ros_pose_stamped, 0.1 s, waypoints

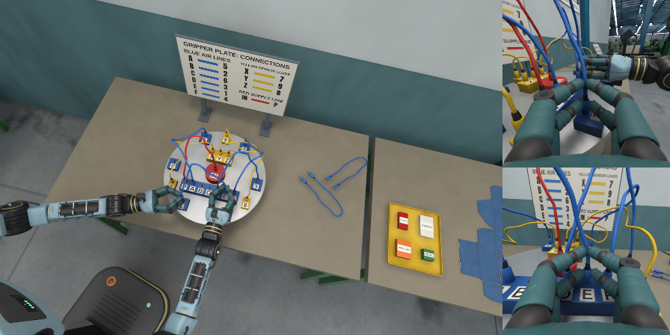R 677 -278 946, 96 26 3, 26 -96 5, 0, tips 18 -7 130, 19 10 130, -19 13 129, -19 -10 129. L 569 -148 932, 60 -80 2, -80 -60 -4, 1, tips 18 7 132, 19 -11 132, -19 -12 130, -19 10 131. Base. Camera 374 -476 1939, 39 14 -91, 48 -88 7
right_pose: {position: {x: 0.6772, y: -0.2782, z: 0.9458}, orientation: {x: -0.686, y: -0.111, z: -0.715, w: 0.076}}
right_gripper: {position: 0.0000}
right_thumb: {thumb_x: 0.0183, thumb_y: -0.0065, thumb_z: 0.1300}
right_index: {index_x: 0.0186, index_y: 0.0097, index_z: 0.1299}
right_middle: {middle_x: -0.0186, middle_y: 0.0130, middle_z: 0.1295}
right_ring: {ring_x: -0.0186, ring_y: -0.0096, ring_z: 0.1287}
left_pose: {position: {x: 0.5687, y: -0.1484, z: 0.9320}, orientation: {x: 0.621, y: -0.323, z: 0.645, w: 0.307}}
left_gripper: {position: 0.0013}
left_thumb: {thumb_x: 0.0182, thumb_y: 0.0069, thumb_z: 0.1318}
left_index: {index_x: 0.0186, index_y: -0.0106, index_z: 0.1316}
left_middle: {middle_x: -0.0186, middle_y: -0.0118, middle_z: 0.1303}
left_ring: {ring_x: -0.0186, ring_y: 0.0102, ring_z: 0.1306}
base: {forward: 0.0000, left: 0.0000, turn_left: 0.000}

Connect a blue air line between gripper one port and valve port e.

right_pose: {position: {x: 0.6784, y: -0.2787, z: 0.9380}, orientation: {x: -0.693, y: -0.108, z: -0.709, w: 0.079}}
right_thumb: {thumb_x: 0.0184, thumb_y: 0.0141, thumb_z: 0.1172}
right_index: {index_x: 0.0186, index_y: -0.0201, index_z: 0.1101}
right_middle: {middle_x: -0.0186, middle_y: -0.0154, middle_z: 0.1123}
right_ring: {ring_x: -0.0186, ring_y: 0.0169, ring_z: 0.1114}
left_pose: {position: {x: 0.5697, y: -0.1492, z: 0.9256}, orientation: {x: 0.626, y: -0.329, z: 0.640, w: 0.302}}
left_gripper: {position: 0.0000}
left_thumb: {thumb_x: 0.0182, thumb_y: -0.0181, thumb_z: 0.1169}
left_index: {index_x: 0.0186, index_y: 0.0244, index_z: 0.1088}
left_middle: {middle_x: -0.0186, middle_y: 0.0206, middle_z: 0.1103}
left_ring: {ring_x: -0.0186, ring_y: -0.0225, ring_z: 0.1095}
base: {forward: -0.0001, left: 0.0001, turn_left: 0.000}
